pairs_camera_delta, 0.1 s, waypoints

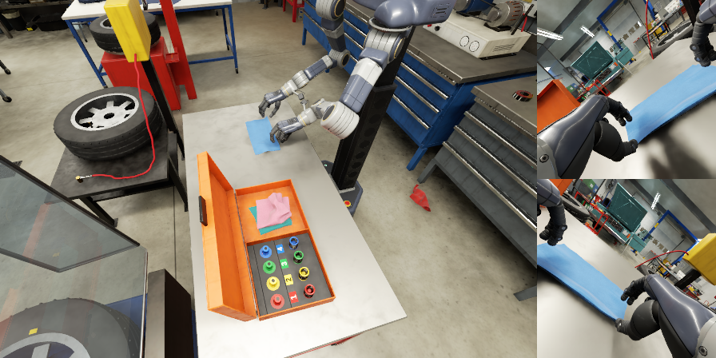R -7 -337 1275, -35 69 64, -87 1 -49, 33, tips 15 23 124, 24 71 126, 6 71 126, -10 40 66, -22 39 60. L 45 -186 1150, -36 66 66, 91 7 42, 33, tips 15 -23 124, 24 -71 126, 6 -71 125, -10 -41 66, -21 -39 60. Base. Camera 817, -1 -63 -77

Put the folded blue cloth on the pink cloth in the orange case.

R: position x=+6 y=-7 z=-7 rotation rx=-0.8 ry=-1.8 rz=+1.5 grip=+5 thumb thumb_x=+0 thumb_y=-4 thumb_z=+0 index index_x=+0 index_y=+4 index_z=+0 middle middle_x=+0 middle_y=+4 middle_z=+0 ring ring_x=+0 ring_y=+0 ring_z=+0 little little_x=+0 little_y=+0 little_z=+0 | L: position x=+6 y=-7 z=-6 rotation rx=+0.8 ry=+1.5 rz=-1.3 grip=+5 thumb thumb_x=+0 thumb_y=+4 thumb_z=+0 index index_x=+0 index_y=-4 index_z=+0 middle middle_x=+0 middle_y=-4 middle_z=+0 ring ring_x=+0 ring_y=-1 ring_z=+0 little little_x=+0 little_y=+1 little_z=+0 | base forward=+0 left=+0 turn_left=+0.0
